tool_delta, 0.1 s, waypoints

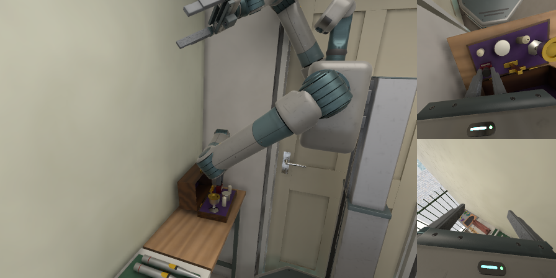R -68 -115 704, -77 42 -47, -25 48 84, 128. L 76 572 1136, 0 100 1, -42 1 -91, 25. Camera 661, 1 28 96, 100 -3 0

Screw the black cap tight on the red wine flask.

R500500500500500500500 L500501500499500593498
